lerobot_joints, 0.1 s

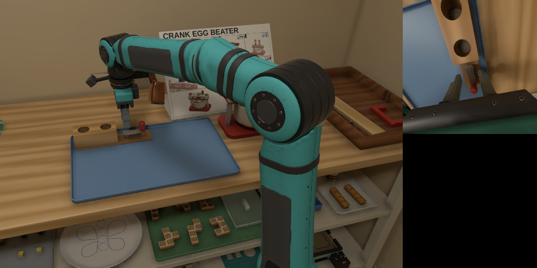R joints -30 4 99 0 77 116, 613 320 74, 0 0 -100, 100 7 0, 38. Camera -332 316 662, 80 -20 -57, -22 -97 3
{"j1.pos": -30.1, "j2.pos": 4.5, "j3.pos": 98.5, "j4.pos": -0.1, "j5.pos": 76.9, "j6.pos": 116.1, "grip.pos": 35}

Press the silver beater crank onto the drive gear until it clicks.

{"j1.pos": -30.2, "j2.pos": 4.9, "j3.pos": 100.8, "j4.pos": -0.1, "j5.pos": 74.2, "j6.pos": 116.1, "grip.pos": 35}
